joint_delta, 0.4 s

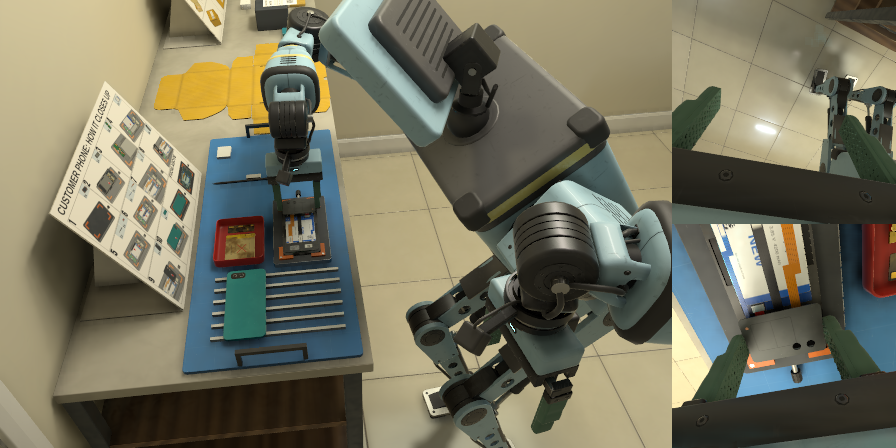R joints 144 50 -103 127 -78 84 -4, 416 -198 863, 0 0 -100, 98 -18 0, 69. L joints 70 125 -5 122 134 -101 24, 279 425 1067, 0 0 -100, 0 -100 0, 110. Torso joints 288. Base. Camera 557 736 1662, -17 -72 -68, -96 27 -4

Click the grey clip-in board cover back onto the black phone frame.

R490499495500488494502486 L499500500499500500500500 B500500500
